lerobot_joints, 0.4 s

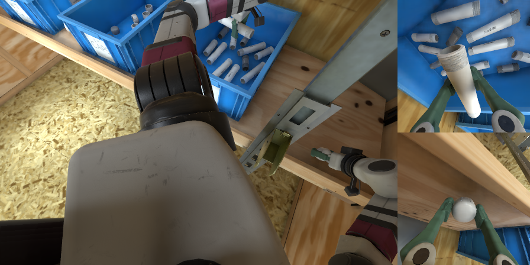R joints 51 -12 39 -157 64 -50, 539 121 47, 21 49 -84, -91 41 1, 43. L joints 12 76 82 60 -91 -63, 382 642 190, 12 26 -96, -82 -51 -24, 21. Torso joints 574. Camera 66 60 600, 11 42 -90, 97 -26 0
{"right_j1.pos": 50.5, "right_j2.pos": -11.6, "right_j3.pos": 38.6, "right_j4.pos": -157.0, "right_j5.pos": 64.2, "right_j6.pos": -50.2, "right_grip.pos": 43, "left_j1.pos": 11.7, "left_j2.pos": 75.5, "left_j3.pos": 82.0, "left_j4.pos": 60.0, "left_j5.pos": -90.7, "left_j6.pos": -62.7, "left_grip.pos": 21, "t1.pos": 574.1}

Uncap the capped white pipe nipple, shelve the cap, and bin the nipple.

{"right_j1.pos": 51.9, "right_j2.pos": -12.4, "right_j3.pos": 30.2, "right_j4.pos": -157.9, "right_j5.pos": 56.4, "right_j6.pos": -49.2, "right_grip.pos": 33, "left_j1.pos": 11.6, "left_j2.pos": 75.4, "left_j3.pos": 82.3, "left_j4.pos": 59.6, "left_j5.pos": -90.8, "left_j6.pos": -62.2, "left_grip.pos": 0, "t1.pos": 574.1}
